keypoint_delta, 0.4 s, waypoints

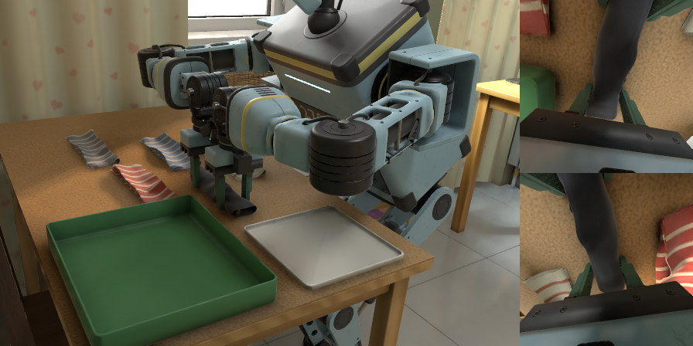R -95 488 1075, 1 100 0, -86 0 -52, 46. L -32 487 974, 1 100 -1, 85 0 52, 49. Base. Camera 506, 2 40 92, 100 -5 0

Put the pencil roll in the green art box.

R503500502497500498504500503 L504500502494500497504500503 B500500500
